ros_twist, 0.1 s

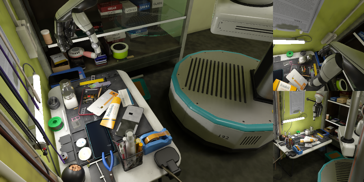R 616 401 559, -7 5 -100, 100 2 -7, 122, tips 21 -5 177, 30 138 178, 6 139 178, -18 139 173, -40 140 149. Camera 220 867 899, 26 -67 -70, -94 -35 -1

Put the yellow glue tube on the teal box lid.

twist: {linear: {x: -0.080, y: 0.016, z: -0.102}, angular: {x: 0.41, y: 0.32, z: 0.07}}
gripper: {position: 0.103}
thumb: {thumb_x: 0.000, thumb_y: 0.042, thumb_z: 0.001}
index: {index_x: 0.000, index_y: -0.043, index_z: 0.000}
middle: {middle_x: 0.000, middle_y: -0.048, middle_z: 0.000}
ring: {ring_x: 0.000, ring_y: -0.047, ring_z: 0.000}
little: {little_x: 0.010, little_y: -0.018, little_z: 0.014}
